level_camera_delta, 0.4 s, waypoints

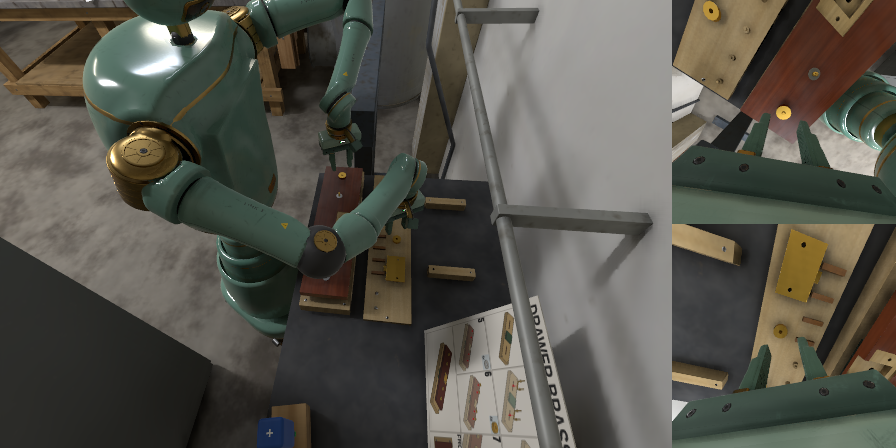R 125 730 497, 0 100 0, -93 0 -37, 38. L -23 679 696, 0 100 0, -96 0 -29, 38. Base. Camera 811, -5 82 57, 100 6 0

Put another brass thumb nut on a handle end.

R507554496500501499500 L500500500 B500500500
